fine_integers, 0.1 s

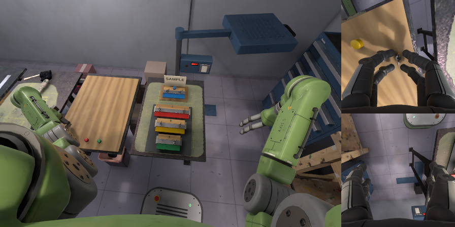R 434 -310 204, 0 0 -100, 0 100 0, 126, tips 18 -74 147, 18 74 147, -18 74 147, -18 -74 147. L 379 656 35, 0 -1 -100, 27 96 -1, 15, tips 18 16 146, 18 -15 147, -18 -15 146, -18 13 147. Base. Camera 101 14 780, 52 9 -85, 17 -99 0
43351,-30965,20420,-4,-31393,22,12610,1842,-7385,14667,1842,7366,14673,-1842,7366,14673,-1842,-7367,14673,37890,65649,3462,4237,31125,-108,1457,1819,1599,14623,1842,-1458,14683,-1842,-1512,14647,-1842,1298,14696,0,0,0

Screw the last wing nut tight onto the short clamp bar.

43342,-30951,20429,-4,-31394,12,12610,1842,-7381,14669,1842,7362,14675,-1842,7362,14675,-1842,-7362,14675,37904,65661,2660,4219,31123,-62,546,1819,1199,14623,1842,-859,14634,-1842,-1013,14647,-1842,699,14647,17,10,-2
